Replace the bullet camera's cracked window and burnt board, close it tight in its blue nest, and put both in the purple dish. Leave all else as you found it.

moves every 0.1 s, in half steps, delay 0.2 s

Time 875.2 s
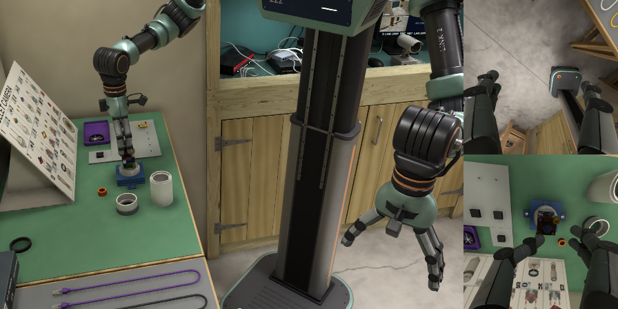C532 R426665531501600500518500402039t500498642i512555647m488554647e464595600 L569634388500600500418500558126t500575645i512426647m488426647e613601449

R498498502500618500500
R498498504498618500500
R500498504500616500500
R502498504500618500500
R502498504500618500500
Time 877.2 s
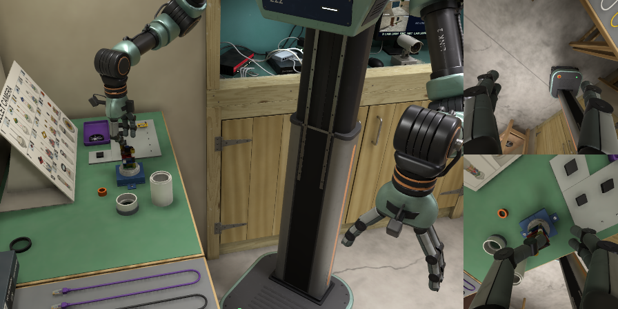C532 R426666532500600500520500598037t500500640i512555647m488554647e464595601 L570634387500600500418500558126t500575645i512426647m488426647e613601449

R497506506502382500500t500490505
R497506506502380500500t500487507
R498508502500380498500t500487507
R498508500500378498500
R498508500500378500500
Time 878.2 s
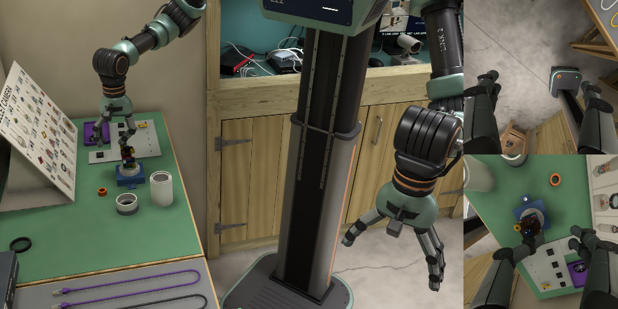C532 R425666531500600500402500482040t500497642i512555647m488554647e464595599 L570634388500600500418500558126t500575645i512426647m488426647e613601448

R506512501500380498500t500492504
R506512503500378498500
R506512503500380500500t500494503
R506512505500380500500t500494502
R506512505500380500500t500495501
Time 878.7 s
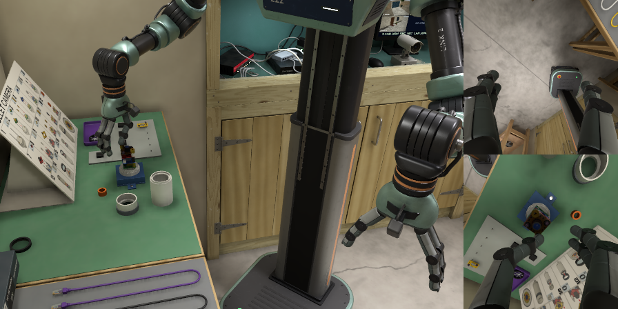C532 R425665530500600500466500406040t500497643i512555647m488554647e464596599 L570634387500600500418500558126t500575645i512426647m488426647e613601448

R506512505500378498500t500495501
R504510504500380500500t500496502
R503508506500376500500t500496504
R503508506500380500500t500497505
R501508506502380500500t500498504
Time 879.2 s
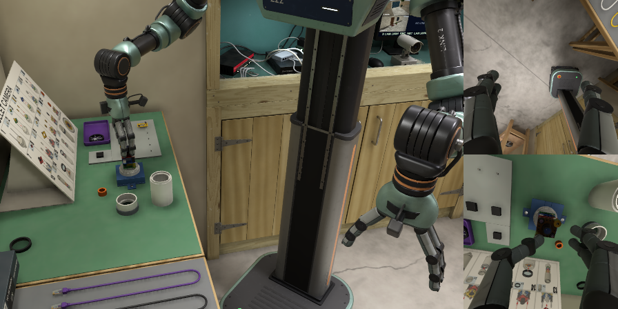C532 R426666531500600500565500424040t500497641i512555647m488554647e465596600 L570634388500600500418500558126t500575645i512426647m488426647e613601448

R501510506500378500500t500497505
R504510504500378498500t500495505
R504510504500380498500t500492505
R503512506500380498500t500489504
R501510506500386500500t500487503
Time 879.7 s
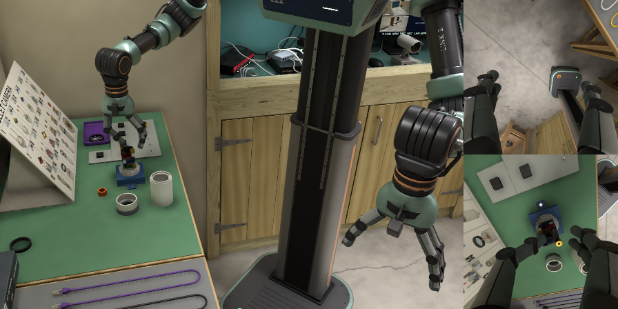C532 R426665531500600500598500519037t500500643i512555647m488554647e464595600 L570634388500600500418500558126t500575645i512426647m488426647e613601448

R502500504500426500500t500486502
R500490504500470500500t500485501
R500488502t500489501
Rt500504499
Rt500511498
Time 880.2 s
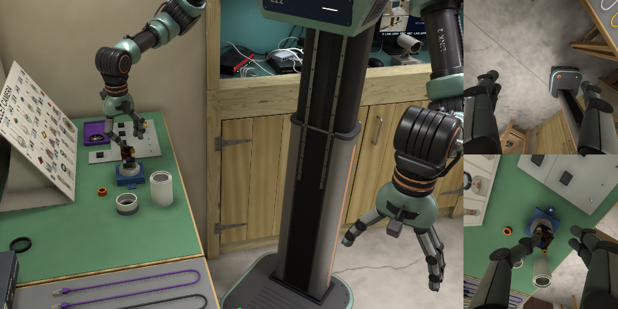C532 R426664532500600500567500574051t500487644i512555647m488554647e463593602 L569634387500600500418500558126t500575645i512426647m488426647e613601448

Rt500511498
Rt500507499
hold
Rt500502500
hold
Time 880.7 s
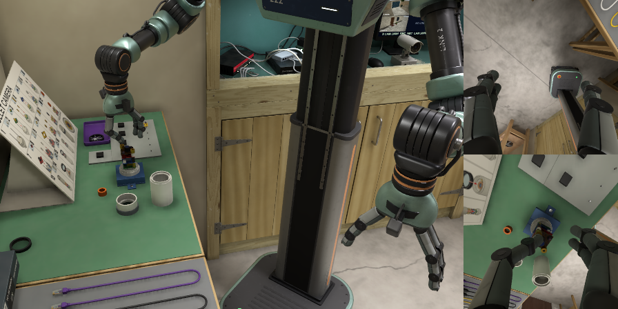C532 R426664532500600500567500575041t500497642i512555647m488554647e463593602 L569633388500600500418500558126t500575645i512426647m488426647e613601449

hold
hold
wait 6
R502500500500548500500
R502502498500598500500
R502502498500620500500
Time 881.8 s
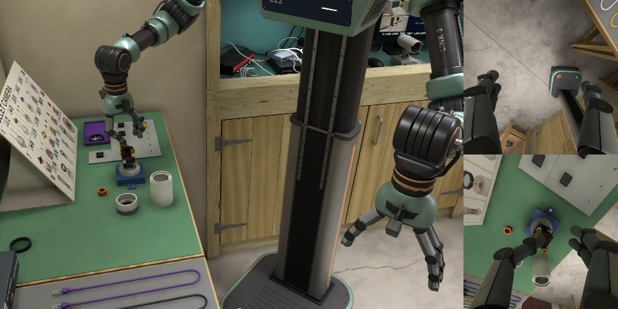C532 R426664532500600500569500573039t500498642i512555647m488554647e463593602 L569634388500600500418500558126t500575645i512426647m488426647e613601449

R502500498500620500500
R502498500500618500500
R502498500500620500500
R500498500500620500500
R500498498500620500500
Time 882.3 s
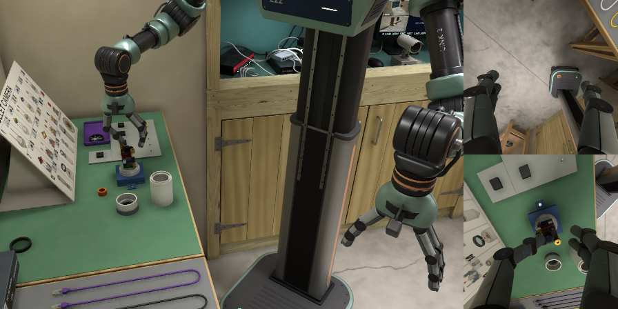C532 R426665531500600500598500478039t500498642i512555647m488554647e464594601 L569634388500600500418500558126t500575645i512426647m488426647e613601449

R498498500500618500500
R498498500500618500500
R498498500500618500500
R500498500500618500500
R498498502498618500500
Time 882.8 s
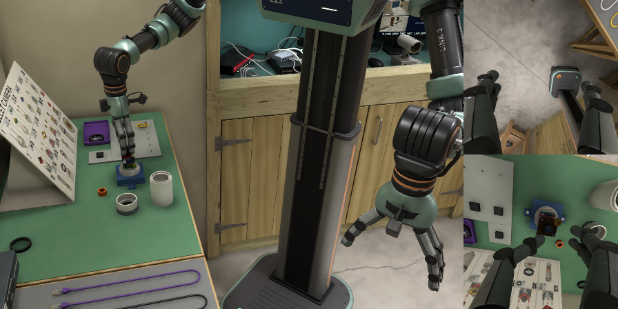C532 R426665531500600500528500404039t500498642i512555647m488554647e464595600 L569634388500600500418500558126t500575645i512426647m488426647e613601449

R498498502498618500500
R500500504500618500500
R500498504500618500500
R500498504500618500500
R500498504500620500500
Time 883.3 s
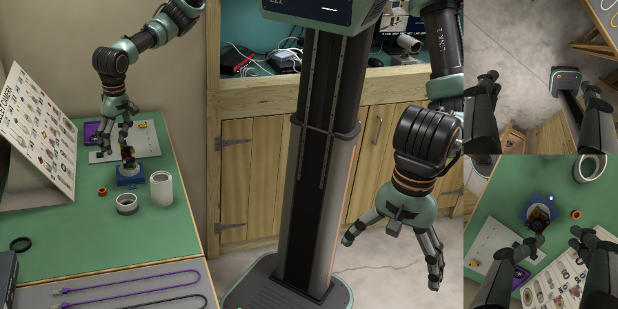C532 R425665531500600500431500428039t500498642i512555647m488554647e463595600 L569634388500600500418500558126t500575645i512426647m488426647e613601449

R502498504500618500500
R501498506500618500500
R504498504500618500500
R504498504500618500500
R504498504500620500500
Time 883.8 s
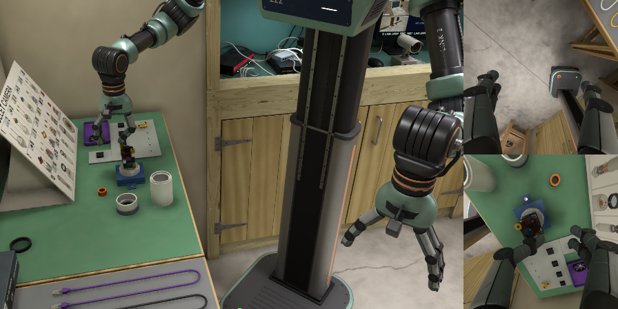C532 R425665532500600500403500524039t500498642i512555647m488554647e463594601 L569634388500600500418500558126t500575645i512426647m488426647e613601449

R504498504500618500500
R504500502500618500500
R504500502500618500500
R506500503500614500500
R504506502500582500500
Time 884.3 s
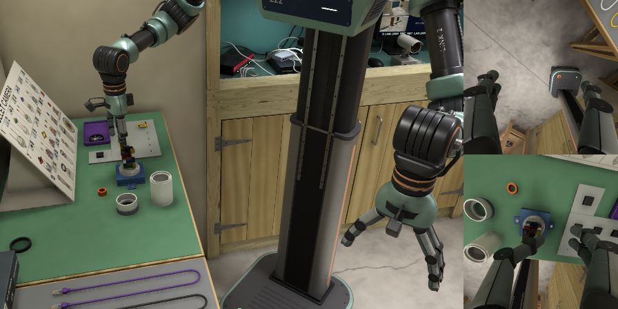C532 R425665532500600500474500597039t500498642i512555647m488554647e463593601 L569634388500600500418500558126t500575645i512426647m488426647e613601449

R504514500
R502514500500508500500
R504510502500498500500t500498501
R501508506500462500500t500495503
R499506506500416500500t500492504
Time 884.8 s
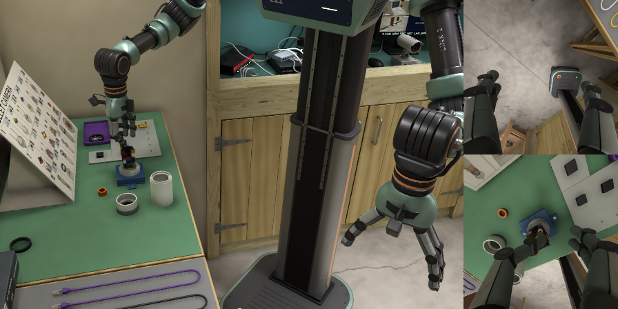C532 R426666532500600500520500598036t500501640i512555647m488554647e464595601 L569634387500600500418500558126t500575645i512426647m488426647e613601449

R499506506502388500500t500489506
R498506504502380500500t500486507
R498508502500378500500t500485507
R498508502500380500500t500485507
R498508500500380500500
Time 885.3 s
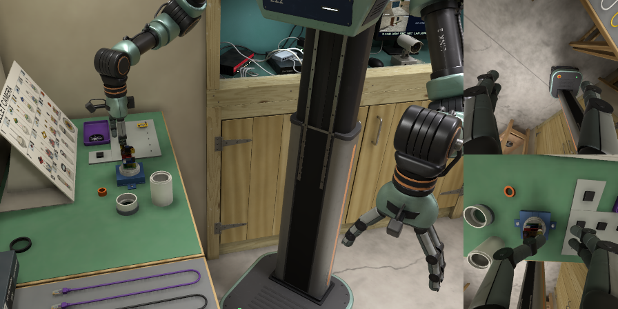C532 R425666532500600500444500583038t500499641i512555647m488554647e464595600 L570634388500600500418500558126t500575645i512426647m488426647e613601449

R500510500500378500500t500487507
R502510498500378498500
R502510498500380500500t500489506
R504510500500382500500t500490506
R504512500500380500500t500491505
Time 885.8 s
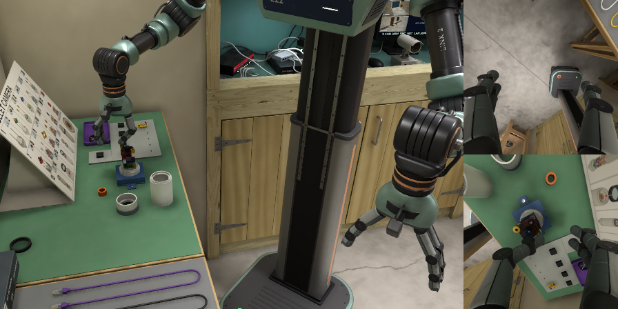C532 R425666531500600500400500503040t500497642i512555647m488554647e464595600 L569634388500600500418500558126t500575645i512426647m488426647e613601448

R504512500502378498500t500492505
R504512500502380498500t500493504
R506512503500380498500t500494503
R506512505500378500500t500494502
R506512505500380500500t500495501
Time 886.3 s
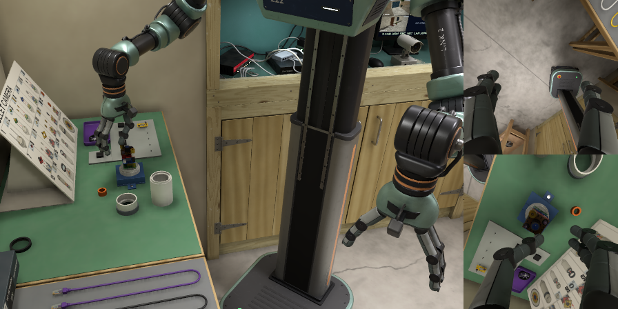C532 R425665530500600500457500410040t500497643i512555647m488554647e464596599 L570634387500600500418500558126t500575645i512426647m488426647e613601448

R504512504500378500500
R503510506500378498500
R501508506500380498500t500495504
R501508506500380500500t500495505
R501508506500380500500t500497505
